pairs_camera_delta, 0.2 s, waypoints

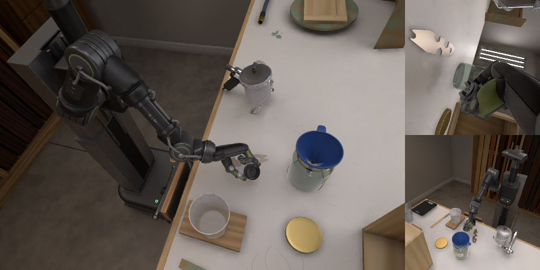R 137 103 749, 64 76 8, 74 -64 20, 27, tips 16 23 113, 17 81 113, 6 51 62, -12 46 56, -25 44 52. Camera 1678, -12 -55 -83

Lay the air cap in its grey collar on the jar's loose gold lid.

position x=+8 y=+6 z=-16 rotation rx=+10.8 ry=+6.7 rz=+3.2 grip=-15 thumb thumb_x=+1 thumb_y=+10 thumb_z=-2 index index_x=+1 index_y=-10 index_z=+0 middle middle_x=+0 middle_y=+0 middle_z=+1 ring ring_x=+0 ring_y=+0 ring_z=+0 little little_x=+0 little_y=+0 little_z=+1
